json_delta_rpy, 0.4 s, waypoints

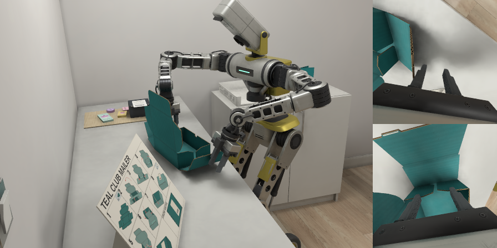R 482 -104 887, 1 1 -100, -100 5 -1, 72. L 506 281 862, 38 -19 -90, 8 98 -18, 40. Base. Camera 1266 1288 1534, -50 -79 -37, -83 55 -5

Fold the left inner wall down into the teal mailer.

{"right": {"position": {"x": -1.1, "y": -1.7, "z": -10.0}, "rotation": {"roll": -0.5, "pitch": 0.9, "yaw": -0.1}, "grip": 0.66}, "left": {"position": {"x": 2.9, "y": -49.9, "z": 30.0}, "rotation": {"roll": -11.6, "pitch": 1.1, "yaw": 0.2}, "grip": 0.48}}
